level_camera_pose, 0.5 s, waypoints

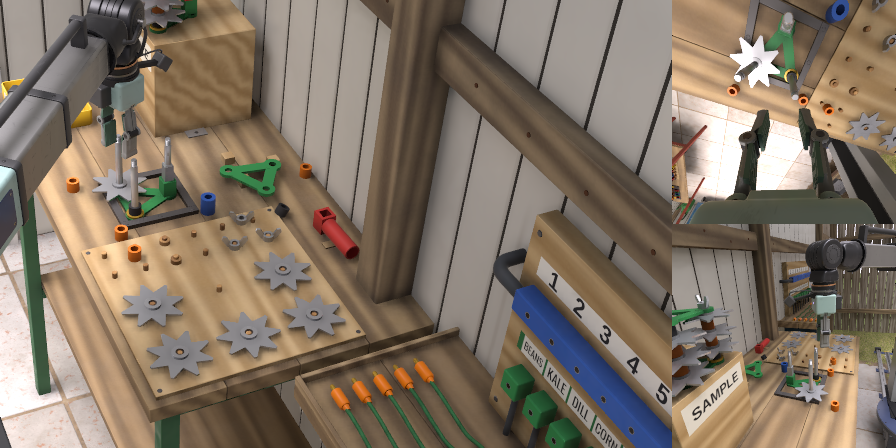R -255 1058 1521, 0 100 0, 77 0 -64, 36. Base. Camera 1184, 6 62 79, 100 -10 0
R436765630500600500577500436036 B500500500

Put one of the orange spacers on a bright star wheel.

R439790616500600500594500466036
